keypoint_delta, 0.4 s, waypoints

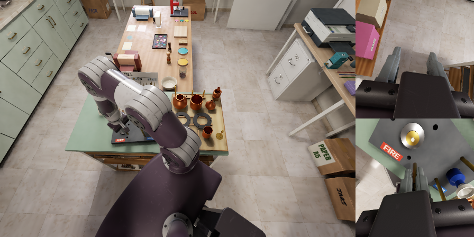R -301 762 366, 2 100 0, 56 -1 83, 9. L -562 629 -157, -70 71 0, -1 -1 100, 52. Base. Head -55 60. Camera 874, 0 86 50, 100 0 0

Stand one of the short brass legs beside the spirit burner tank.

R491519492502500507491500493 L500500500500500500500500500 B500500500
